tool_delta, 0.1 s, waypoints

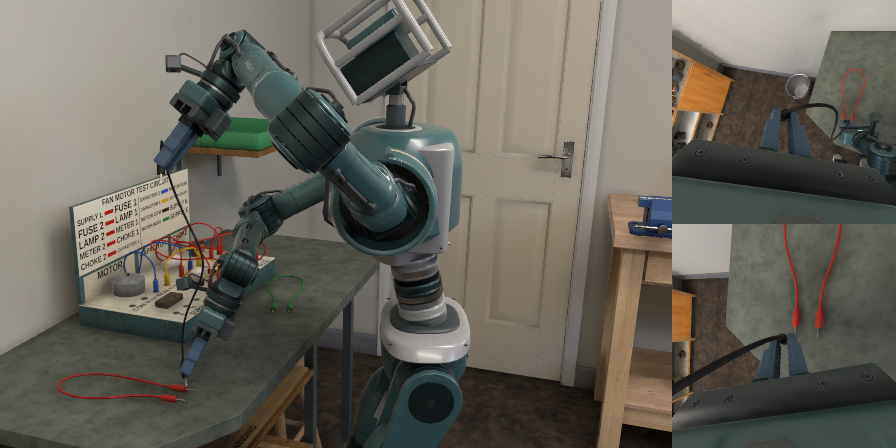R -272 625 1220, -45 85 -27, -3 29 96, 11. L -264 207 1096, -56 77 -30, 19 47 86, 11. Base. Camera 701, 0 27 96, 100 -1 0

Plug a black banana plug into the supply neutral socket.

R513513481503498502489 L494484517496503497489 B500500500
